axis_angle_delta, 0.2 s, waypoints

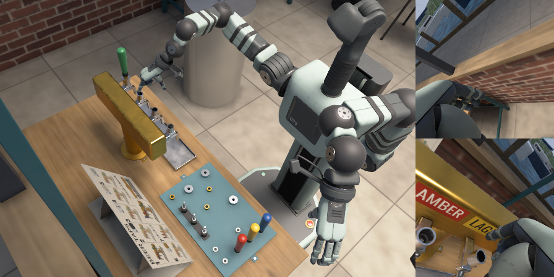R 450 -468 286, 0 0 -100, 91 -41 0, 60, tips 13 -11 103, 13 87 104, 5 37 63, -8 34 55. L 498 302 542, 1 0 -100, -66 -75 -1, 81, tips 13 10 103, 18 -89 104, 3 -89 105, -11 -90 102. Base. Camera 866 338 1237, -39 -43 -81, -80 60 7

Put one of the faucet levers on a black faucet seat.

right position: -0.7 5.8 0.5; rotation: 0.44 -0.28 -0.86 0.1; gripper: 4.2; thumb: 0.0 1.3 0.1; index: -0.1 -1.4 0.1; middle: 0.0 0.0 0.0; ring: 0.0 0.0 0.0
left position: 0.0 0.0 0.0; rotation: 0.25 0.01 -0.97 0.2
base: 0.0 0.0 0.0
